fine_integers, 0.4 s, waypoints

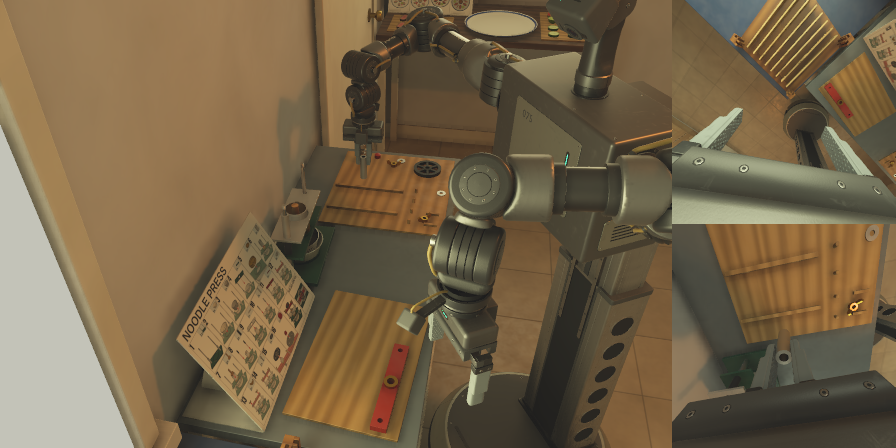R 307 -562 203, 0 0 -100, -87 48 0, 19. L 517 391 471, 0 0 -100, 0 -100 0, 110. Base. Camera 831 888 1168, -22 -76 -61, -95 31 -4
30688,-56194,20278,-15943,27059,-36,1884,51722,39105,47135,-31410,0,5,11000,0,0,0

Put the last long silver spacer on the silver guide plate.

42217,-54365,29616,-15944,27057,-41,0,51692,39110,47146,-31418,0,6,11000,6,-4,1
